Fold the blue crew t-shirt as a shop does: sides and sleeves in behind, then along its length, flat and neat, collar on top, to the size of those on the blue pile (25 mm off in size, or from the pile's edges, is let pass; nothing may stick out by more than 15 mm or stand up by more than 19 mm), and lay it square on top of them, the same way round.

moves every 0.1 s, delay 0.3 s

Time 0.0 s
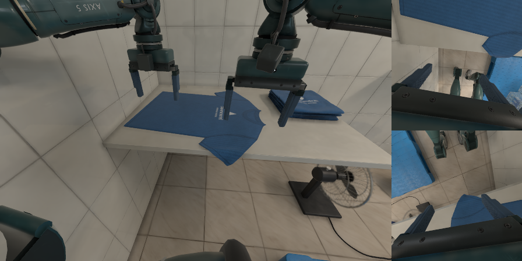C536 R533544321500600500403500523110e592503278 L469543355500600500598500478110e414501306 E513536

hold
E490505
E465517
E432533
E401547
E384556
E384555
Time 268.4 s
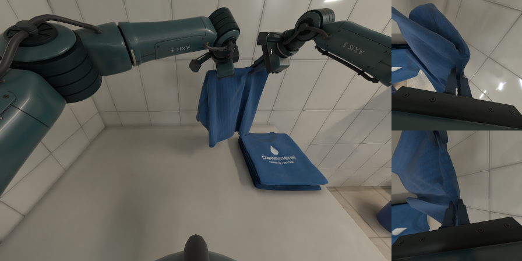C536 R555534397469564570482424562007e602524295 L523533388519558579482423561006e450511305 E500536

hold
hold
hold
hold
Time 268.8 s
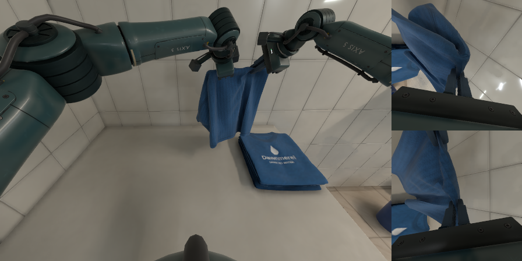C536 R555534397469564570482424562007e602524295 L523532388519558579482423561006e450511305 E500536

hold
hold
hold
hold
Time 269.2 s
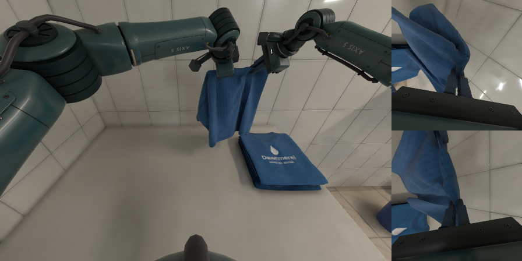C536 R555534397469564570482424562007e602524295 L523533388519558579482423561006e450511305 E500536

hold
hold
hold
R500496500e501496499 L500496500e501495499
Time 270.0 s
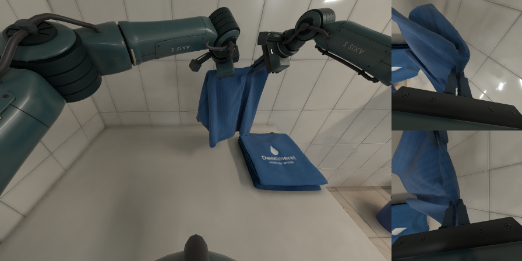C536 R555534397469564570482424562007e602524295 L523532388519559579482423561006e450510305 E500536

R500492500 L500492501e500491500
L500498500
R500499500 L500499500
R500497500 L500497500
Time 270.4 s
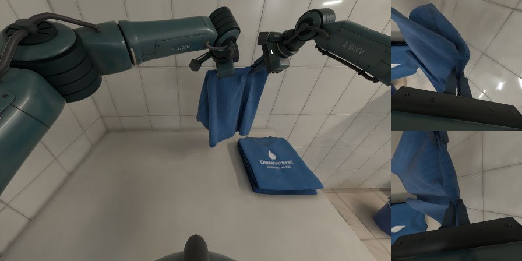C536 R555534397469564570482424562007e602524295 L523533388519559579482423562006e450511305 E500536

R500496500e500497500 L500496500e500497500
R500496500e501496500 L500496500e499495500
R500496500e501496500 L500496500e499495500
R500496500e500496500 L500496500e500496500
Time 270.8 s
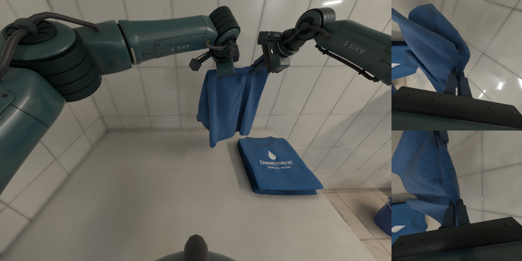C536 R555534397469564570482424562007e602524295 L523532388519559579482423562006e450510305 E500536

R500495500e500495500 L500495500e500496500
R500495500e500495500 L500495499e500495500
R500495500e500496500 L500495499e500495500
R500496500e500496500 L499495500e500496501
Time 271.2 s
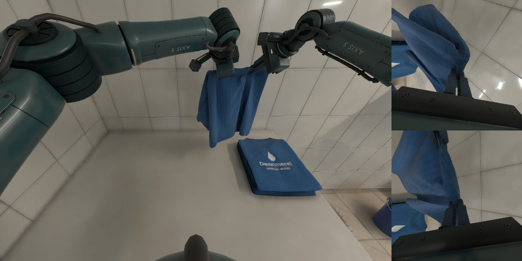C536 R555534397469564570482424562007e602524295 L523533388519559579482423562006e450511305 E500536

R500496500e501496500 L499495501e500496500
R500496500e501496500 L500497500e500496500
R500497500 L500497500
R500498499 L500498500
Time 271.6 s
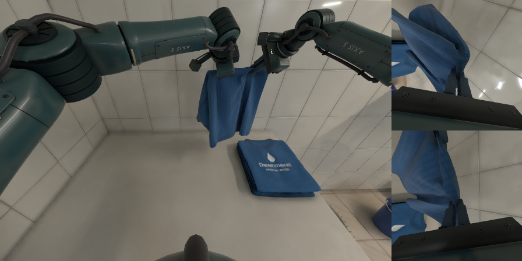C536 R555534397469564570482424562007e602524295 L523533388519559579482423562006e450511305 E500536

R500498500 L500498500
R500498500
hold
hold
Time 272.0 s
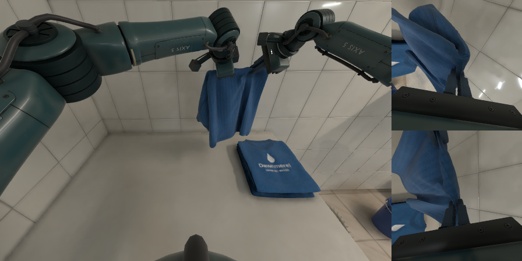C536 R555534397469564570482424562007e602524295 L523532388519559579482423562006e450511305 E500536

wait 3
B500500498
B500500495
B500500493
B500499491
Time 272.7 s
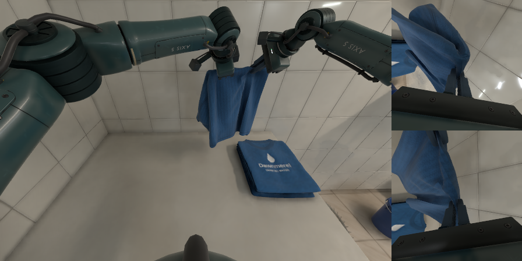C536 R555534397469564570482424562007e602524295 L523532388519559579482423562006e450511305 E500536

B501499489
B501499487
B500500486
B500499485
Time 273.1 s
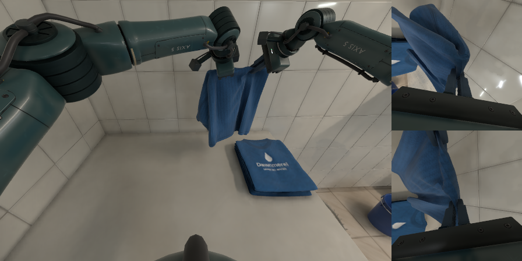C536 R555534397469564570482424562007e602524295 L523532388519559579482423562006e451511305 E500536

B501499484
B501499484
B500499483
B500499483
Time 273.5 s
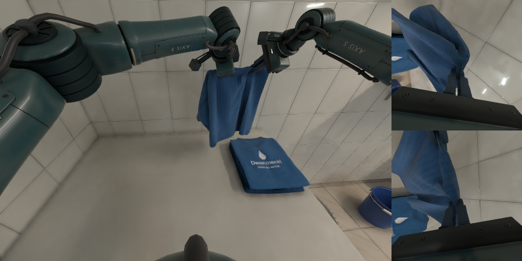C536 R555534397469564570482424562007e602524295 L523532388519559579482423562006e451511305 E500536

B501499484
B501500485
B500500485
B500499486
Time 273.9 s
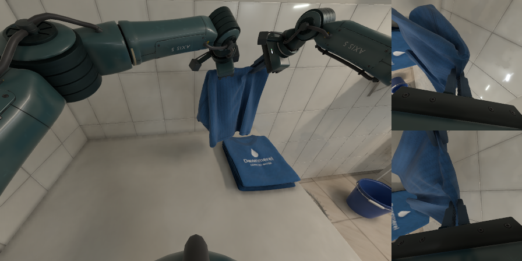C536 R555534397469564570482424562007e602524295 L523532388519559579482423562006e451511305 E500536

B501499488
B501499490
B500500492
B500500494
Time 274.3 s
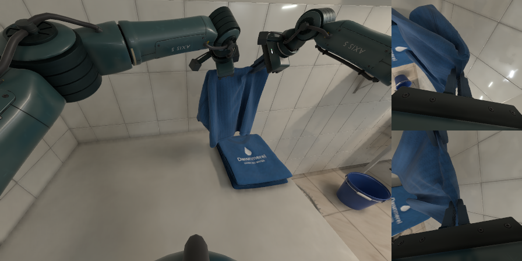C536 R555534397469564570482424562007e602524295 L523532388519559579482423562006e451511305 E500536

B500500496
hold
hold
hold
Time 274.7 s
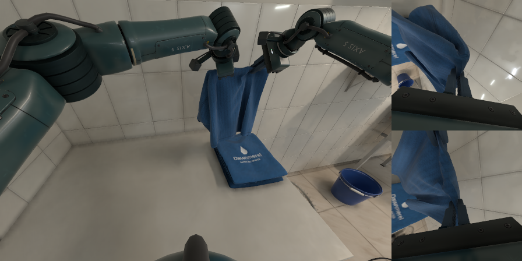C536 R555534397469564570482424562007e602524295 L523532388519559579482423562006e450511305 E500536

hold
hold
hold
hold
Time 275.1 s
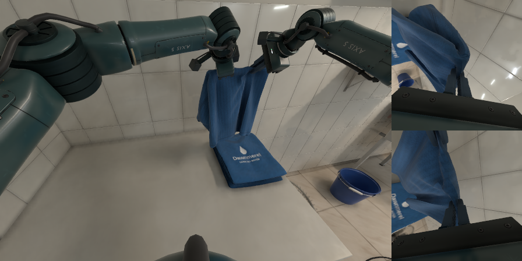C536 R555534397469564570482424562007e602524295 L523532388519559579482423562006e450511305 E500536

hold
hold
hold
hold
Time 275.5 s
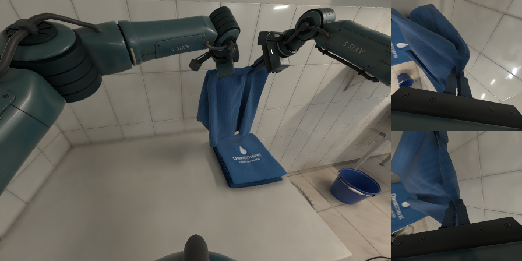C536 R555534397469564570482424562007e602524295 L523532388519559579482423562006e450511305 E500536

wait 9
R501501498499500500500 L501501498499500499500
R502502497498500499500 L502501497497500499500
R503502496496500499500 L502502496496500499500
R503502495495500499500 L503502494495500499500
R503502494495500498500 L504503494495500498500
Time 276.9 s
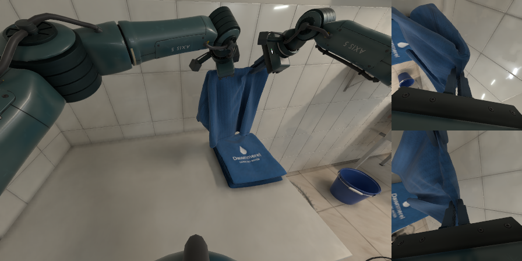C536 R555534396469565569482425563007e602524295 L524533388520560577482425563006e450511305 E500536

R504503494494500498500 L505503493494500498500
R505503494493500498500 L505504493493500498500
R505504493493500498500 L506504492493500498500
R505504492493500498500 L505504492493499498500
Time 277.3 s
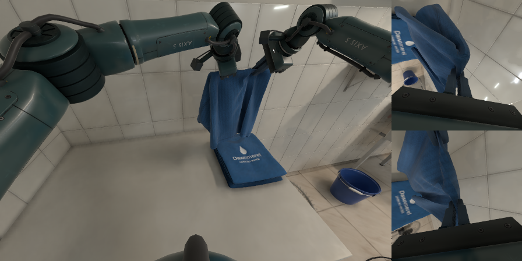C536 R557536394471572563480431569007e601523295 L525534385521566572480431569006e452511305 E500536

R506504492492499497500 L505504491492499498500
R506504492492499497500 L506504491491500497500
R506505492492500497500 L506505491491500497500
R506505491491500498500 L506505491491499497500
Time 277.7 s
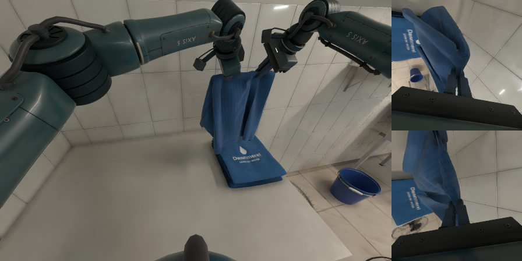C536 R559537391473579554477440576007e599521296 L527536381523573565477440576006e454512305 E500536

R506504491491499498500 L506504490492499497500
R506505491491499497500 L506505490491499498500
R506505491491500497500 L506505491491499498500
R506505491491500497500 L506505490491500497500
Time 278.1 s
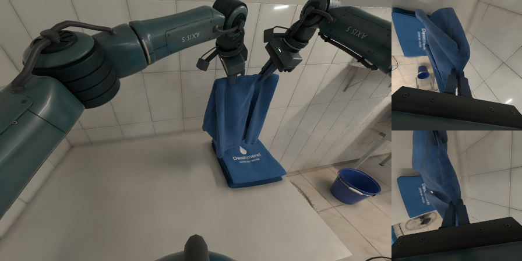C536 R562539387475587543474451583007e597520297 L530538377526580555474451583006e457513305 E500536

R506505491491500497500 L506505490491500497500
R506505492492500497500 L506504491492500497500
R506504492492499497500 L506504491492499498500
R506504492492499497500 L505504491492499498500
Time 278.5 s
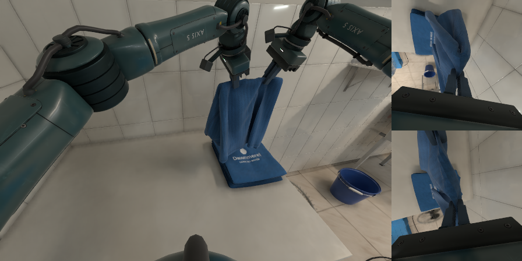C536 R564542383479593531472464589007e593518299 L533540373529585543472464589006e461515305 E500536

R505504492493500498500 L505504492492500498500
R504504493493500498500 L505504493493500498500
R504503494494500498500 L504504493494500498500
R504503494495500498500 L503503494495499498500
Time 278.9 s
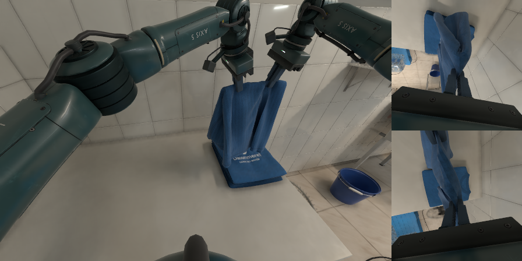C536 R567544380482596520470475592007e590518300 L535542370532589533471476592006e464516304 E500536

R503502495495500498500 L503502495495499498500
R503502496495500498500 L504502495495500499500
R503502497 L502502496496500499500
R501501498498500499500 L501501498
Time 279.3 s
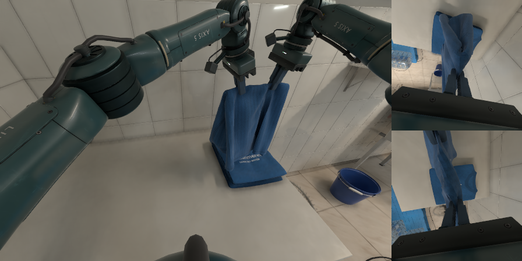C536 R568545377485598512470484594007e587517301 L537543367534590526469485594006e466517304 E500536

hold
hold
R501500500
hold
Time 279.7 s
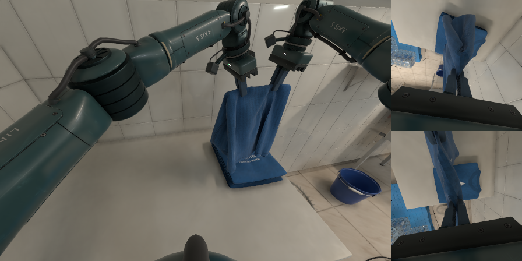C536 R569546376487599508469488594007e586517302 L538544366535591523469488594006e467518304 E500536

hold
hold
hold
hold
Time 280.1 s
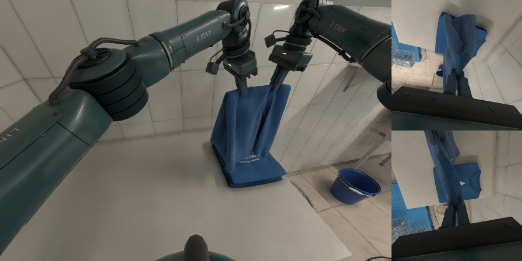C536 R569546376487599508469488594007e586517302 L538544366535591523469488594006e467518304 E500536

hold
hold
hold
hold
hold
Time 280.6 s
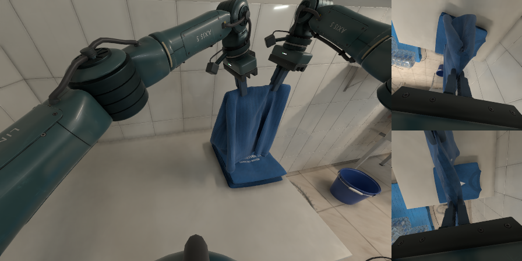C536 R569546376487599508470488594007e586517302 L538544366535591523469488594006e467518304 E500536

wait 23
R502500497500501500500 L501500498500501500500
R503500494500502500500 L503500497500503500500
R505499491500504500500 L505500495500504500500
R507499488500505500500 L506500494500505500500
R509500486500506500500 L507499493500506500500
R509500485500506500500 L507499492499506500500
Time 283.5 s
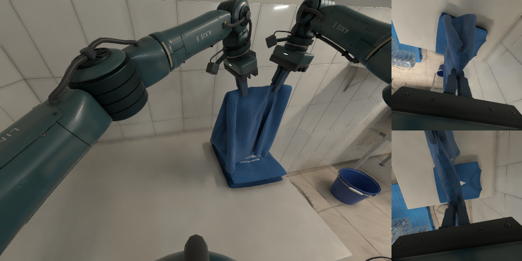C536 R570546375487599508472488595007e590517300 L539544365536591522472488595006e468518303 E500536

R509500485500507501500 L507500492500507500500
R509499485500507501500 L507500492500507500500
R508499486499506500500 L507499492500506500500
R507500487499505500500 L506499493500505500500
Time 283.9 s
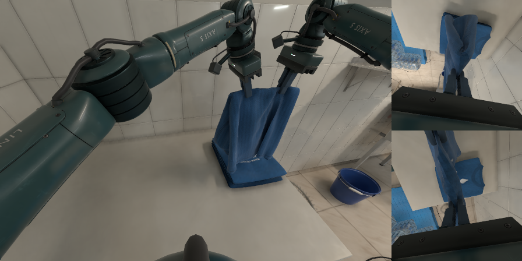C536 R574546368488599510480488597007e599518295 L542544362537591519480488597006e469518303 E500536

R506500490500504500500 L505500495500505499500
R504499493500503500500 L504500497
R502499496 L501500498500502500500
L500500499
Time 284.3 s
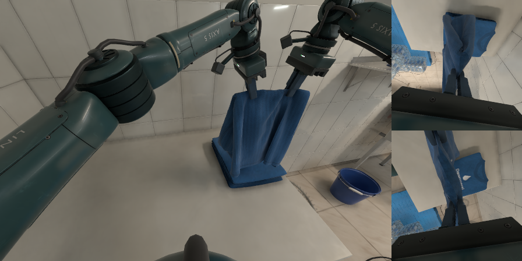C536 R577546363488599511489488599007e605519290 L545544359539591516489488599006e471518302 E500536

R500500500
hold
hold
hold
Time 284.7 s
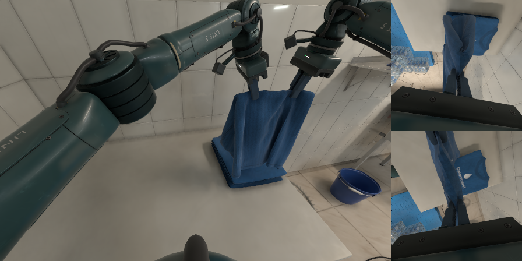C536 R578546361489599511491488599007e606519290 L545544358540591515492488599006e471518302 E500536

hold
hold
hold
hold
